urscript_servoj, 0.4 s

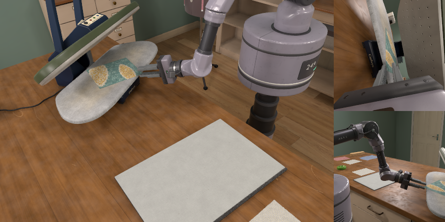R joints 101 70 94 -150 78 -124, -275 -579 111, -83 -51 -24, -21 -12 97, 19. Torso joints 285. Camera 584 -1089 711, -62 45 -64, 62 78 -5
servoj([1.7658, 1.2247, 1.6437, -2.6261, 1.3588, -2.1705])
rq_move(211)
set_torso([0.285])

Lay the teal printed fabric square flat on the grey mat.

servoj([1.7597, 1.2067, 1.6521, -2.5885, 1.3233, -2.1883])
rq_move(254)
